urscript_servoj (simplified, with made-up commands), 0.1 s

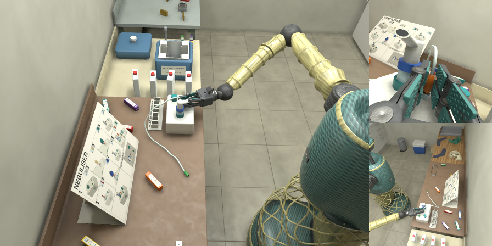R joints 92 71 66 123 -55 30 136, 762 -237 128, 85 53 4, 53 -85 1, 14. Torso joints 559. Base. Camera 574 826 1192, 11 -65 -75, -98 -19 2
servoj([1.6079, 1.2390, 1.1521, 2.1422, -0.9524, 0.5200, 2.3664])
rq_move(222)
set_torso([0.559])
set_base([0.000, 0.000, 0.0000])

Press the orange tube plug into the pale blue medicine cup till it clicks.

servoj([1.6039, 1.2343, 1.1386, 2.1357, -0.9356, 0.5080, 2.3561])
rq_move(236)
set_torso([0.558])
set_base([0.000, 0.000, 0.0002])
